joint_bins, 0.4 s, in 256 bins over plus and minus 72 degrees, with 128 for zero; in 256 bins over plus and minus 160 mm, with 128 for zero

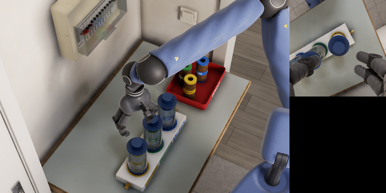R joints 141 6 -99 108 -68 47 112, 513 181 1191, 0 0 -100, 8 100 0, 70, tips 0 -47 177, 15 46 178, -15 45 178. Torso joints 560. Camera -287 648 2472, 54 -34 -77, -55 -84 -1

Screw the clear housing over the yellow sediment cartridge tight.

done
